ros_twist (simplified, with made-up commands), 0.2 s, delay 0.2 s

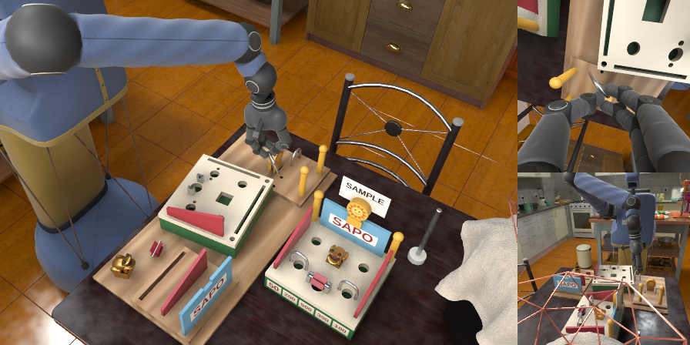R 759 98 169, 6 15 -99, -97 -20 -9, 0, tips 0 -10 176, 15 11 179, -15 4 175. Base. Camera 1229 -756 1139, -34 58 -74, 84 54 3

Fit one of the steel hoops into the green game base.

twist: {linear: {x: -0.037, y: -0.030, z: 0.023}, angular: {x: -0.22, y: -0.09, z: 0.67}}
gripper: {position: 0.000}
thumb: {thumb_x: 0.000, thumb_y: 0.000, thumb_z: 0.000}
index: {index_x: 0.000, index_y: 0.000, index_z: 0.000}
middle: {middle_x: 0.000, middle_y: 0.000, middle_z: 0.000}
cmd_vel: {linear: {x: 0.000, y: 0.000}, angular: {z: 0.00}}
